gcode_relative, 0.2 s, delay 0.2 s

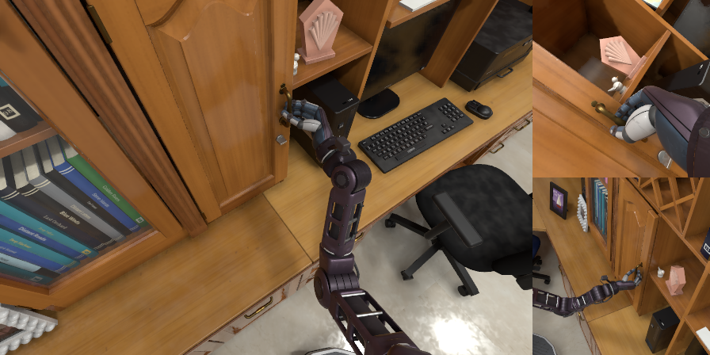R 357 -652 408, 98 -17 13, -17 -98 0, 10, tips 12 28 104, 18 50 106, 3 50 105, -10 49 102, -23 50 92. Camera 295 -199 873, 13 -50 -86, -98 -21 -3

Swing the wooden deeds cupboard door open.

G91 G1 X-0.2 Y-0.2 Z0.0 A0.0 B0.0 C0.0 S0.0
M100 (thumb) 0.0 2.2 0.1
M100 (index) 0.0 -1.4 0.1
M100 (middle) 0.1 -2.3 0.0
M100 (ring) 0.0 -1.7 0.1
M100 (little) 0.9 4.8 -0.4
